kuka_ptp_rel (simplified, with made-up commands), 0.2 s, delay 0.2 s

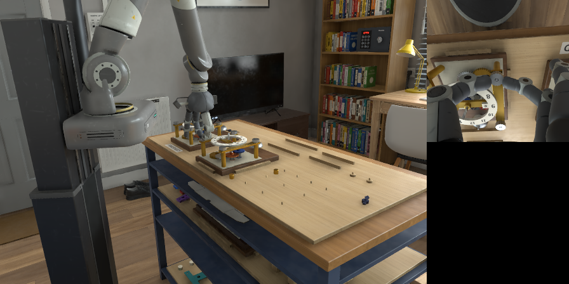R joints -21 22 28 138 -32 28 -52, 305 258 108, 0 0 -100, -41 91 0, 17, tips 0 -23 159, 30 97 176, 0 17 161, -30 102 174. Torso joints 835. Base. Camera 357 -942 461, -1 95 -30, 100 -1 -5

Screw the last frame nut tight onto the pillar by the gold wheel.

PTP_REL {A1 -0.93, A2 0.03, A3 -1.12, A4 -0.10, A5 0.75, A6 -0.23, A7 3.69}
GRIP(2.1)
